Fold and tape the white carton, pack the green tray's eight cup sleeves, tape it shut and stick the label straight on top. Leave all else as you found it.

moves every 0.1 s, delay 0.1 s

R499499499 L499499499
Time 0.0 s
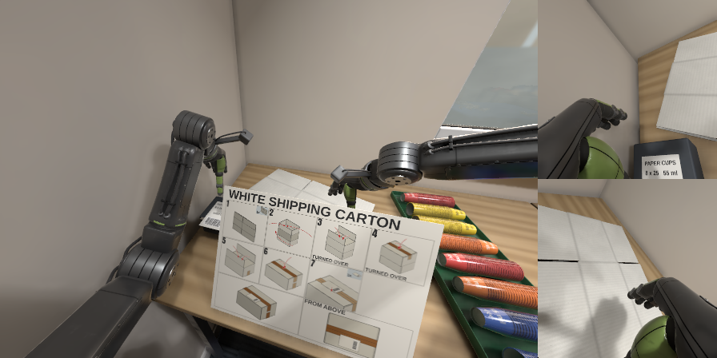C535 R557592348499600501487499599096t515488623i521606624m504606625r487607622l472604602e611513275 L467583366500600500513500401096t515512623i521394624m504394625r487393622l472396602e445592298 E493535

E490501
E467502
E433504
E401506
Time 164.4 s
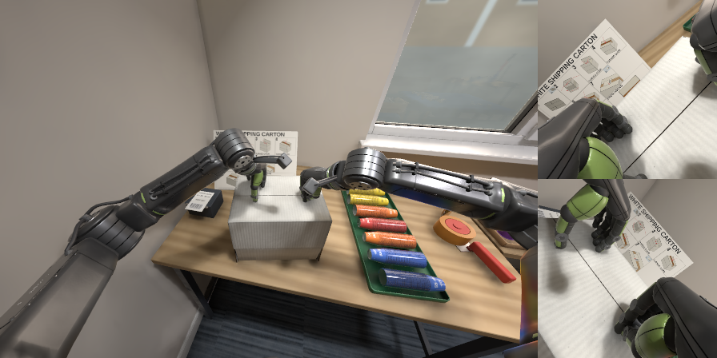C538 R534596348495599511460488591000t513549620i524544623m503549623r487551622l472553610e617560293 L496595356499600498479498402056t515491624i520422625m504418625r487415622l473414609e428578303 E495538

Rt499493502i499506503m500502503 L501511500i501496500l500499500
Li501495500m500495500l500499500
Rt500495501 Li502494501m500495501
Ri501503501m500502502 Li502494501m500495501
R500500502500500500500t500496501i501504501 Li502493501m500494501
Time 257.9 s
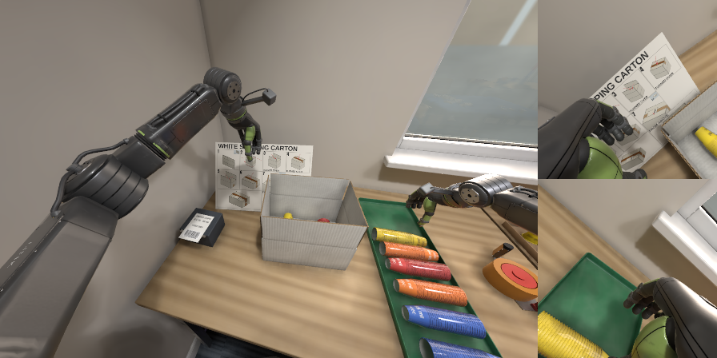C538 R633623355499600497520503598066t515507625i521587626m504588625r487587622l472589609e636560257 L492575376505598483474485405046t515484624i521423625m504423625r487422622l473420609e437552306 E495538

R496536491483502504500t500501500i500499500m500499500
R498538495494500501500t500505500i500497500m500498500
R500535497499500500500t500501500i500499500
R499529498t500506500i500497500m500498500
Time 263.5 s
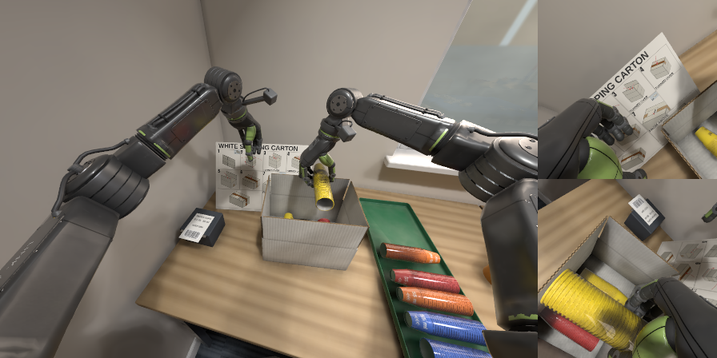C538 R544588357538592494409539513039t516517624i521571625m503571625r488571621l473569609e597543305 L492575376505598483474485405046t515484624i521423625m504423625r487422622l473420609e438552306 E495538

hold
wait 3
R499499498
hold
hold
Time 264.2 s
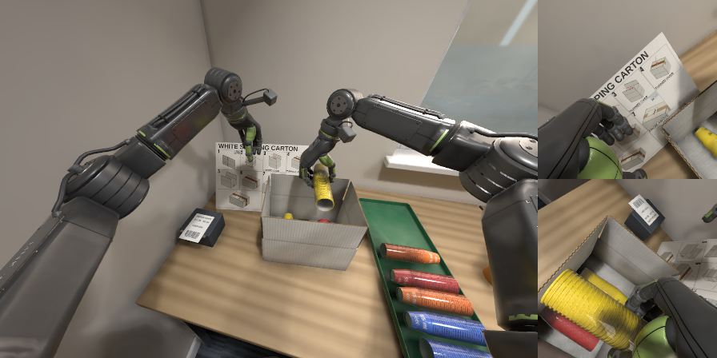C538 R544588357538592494409538513039t516517624i521571625m503571625r488571621l473569609e597543305 L492575376505598483474485405046t515484624i521423625m504423625r487422622l473420609e438552306 E495538

hold
R496513500500500501500
R493529500
R492540500500499501500
R493547500
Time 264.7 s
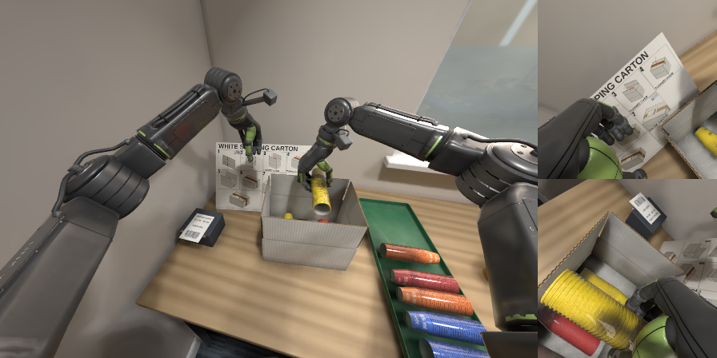C538 R542596358537593494408538513039t516517624i521571625m503571625r488571621l473569609e597549306 L492575376505598483474485405046t515484624i521423625m504423625r487422622l473420609e438552306 E495538

R495553499500500501500e499524503
R497558498e498525503
R498568498e495531503
R498574498e492536503
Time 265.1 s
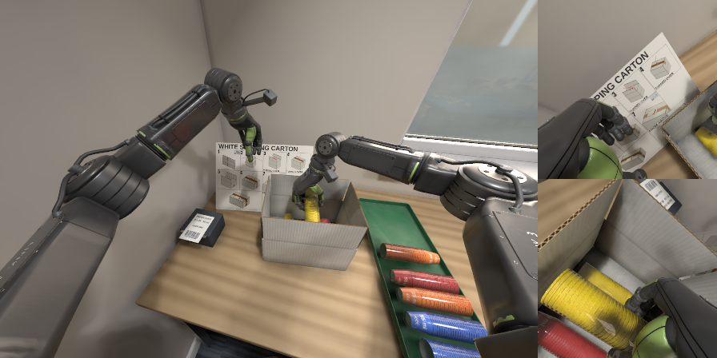C538 R541622358536593494408537513039t516517624i521571625m503571625r488571621l473569609e596561307 L492575376505598483474485405046t515484624i521423625m504423625r487422622l473420609e437553306 E495538

R499556498e494527501
R499531498e495516501
R499513499
R499508499
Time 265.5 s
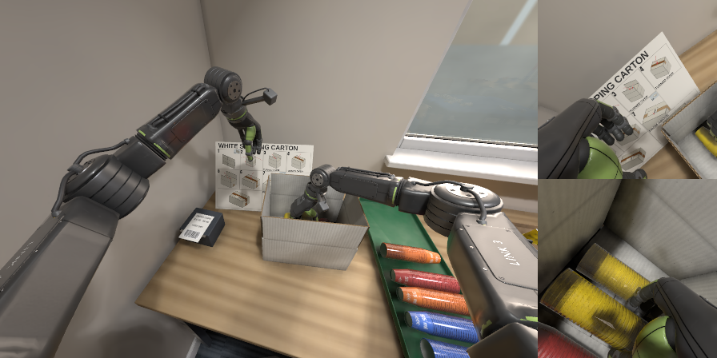C538 R541643358536593494408537513039t516517624i521571625m503571625r488571621l473569609e594568308 L492574376505598483474485405046t515484624i521423625m504423625r487422622l473420609e438552306 E495538

R494504500501500501500
R488500501501500502500
R482499501500500502500
R479498501500500502500
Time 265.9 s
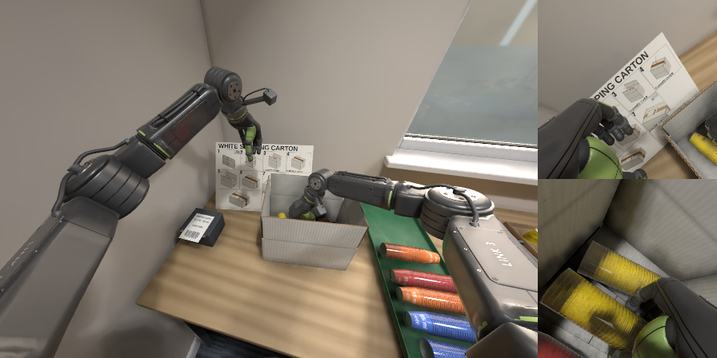C538 R537645358535594495407535513039t516517624i521571625m503571625r488571621l473569609e592570309 L492575376505598483474485405046t515484624i521423625m504423625r487422622l473420609e438552306 E495538

R481498501501500502500
R486499501501500502500t500508499i500497499m501497499r499500500l500499500
R493499500t500503500i500499500m500499500r499500500
Rt500499500i500501500m500501500r500501500l500501500
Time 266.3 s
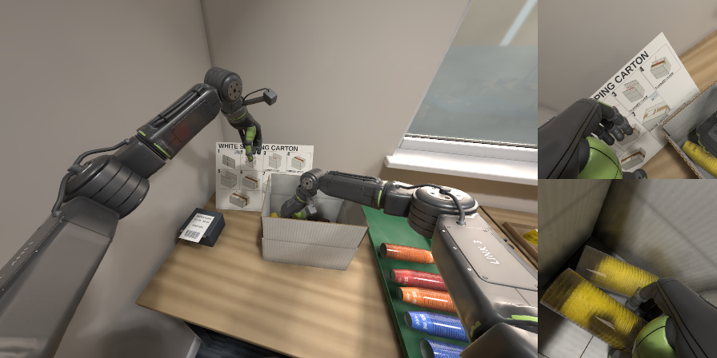C538 R530645359532595496406532513039t516517624i521571625m504571625r488571621l473568609e589571310 L492575376505598483474485405046t515484624i521423625m504423625r487422622l473420609e438552306 E495538

Rt500497500i500503500m499503500r501503500l500504500
Rt500495500i500505500m500505500r501506500l500505500
Rt499492500i500512500m500512500r500511500l500516500
Rt499494500m501512500
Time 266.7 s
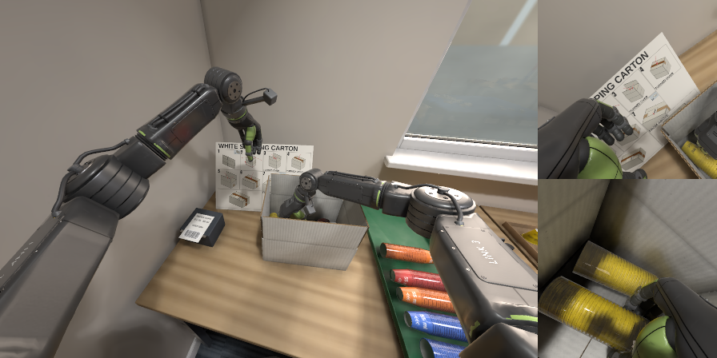C538 R530645359532595496406532513048t516512624i521576625m503575625r488576621l473573610e588571310 L492575376505598483474485405046t515484624i521423625m504423625r487422622l473420609e438552306 E495538

Rt500498500i500506500
Rt500502500m501506500
hold
hold
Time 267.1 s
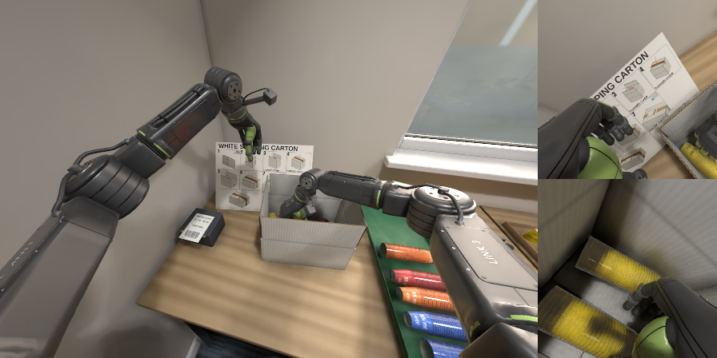C538 R530645359532595496406532513060t515509624i521584625m504585625r488583621l473586610e588571310 L492575376505598483474485405046t515484624i521423625m504423625r487422622l473420609e438552306 E495538

hold
Rm500501500
Rm500500501
R499496499
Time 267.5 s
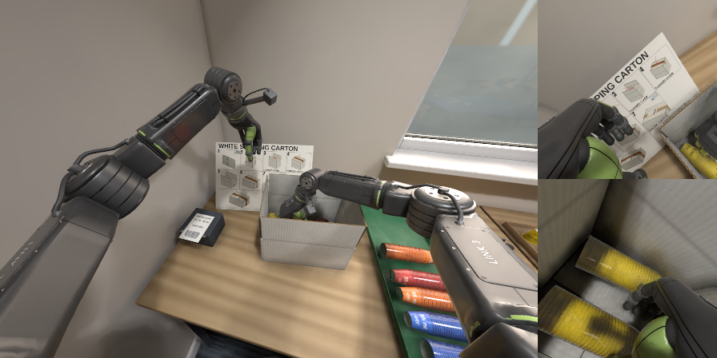C538 R530645359532595496406532513059t515510624i521584625m504586625r488583621l473586610e588571310 L492575376505598483474485405046t515484624i521423625m504423625r487422622l473420609e438552306 E495538

R499490499
R500480499m500498500
R500468499e503482501
R500457499
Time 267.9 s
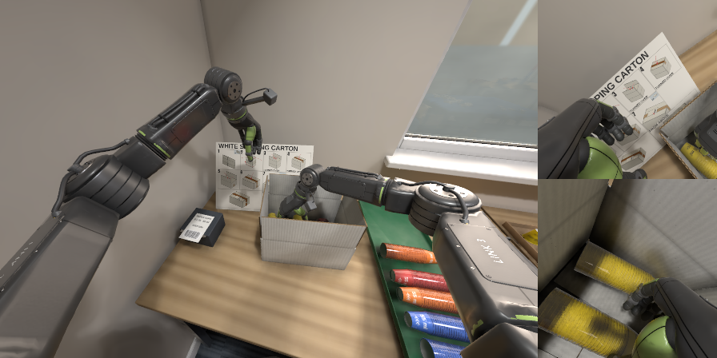C538 R530636359532595496406532513059t515510624i521584625m504584626r488583621l473586610e590566310 L492574376505598483474485405046t515484624i521423625m504423625r487422622l473420609e438552306 E495538

R500450499
R499448499
R499447499e499474500
R500447499
